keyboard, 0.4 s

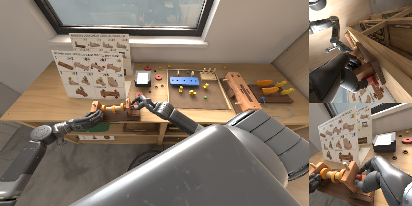R -125 531 330, -82 56 -8, -11 -1 99, 10, tips 15 30 124, 16 65 126, 7 45 65, -10 43 58, -22 41 53. L -336 540 282, 20 30 93, -97 -9 24, 39, tips 16 -20 125, 22 -73 126, 4 -73 125, -13 -74 122, -28 -76 109. Base. Head -27 55. Camera 603, 1 83 55, 100 -1 0

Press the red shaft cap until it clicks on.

R> d13 z11 thumb 0 -6 0 index 0 7 0 middle 0 -1 8 ring 0 -3 5 little 0 -2 5 L> x15
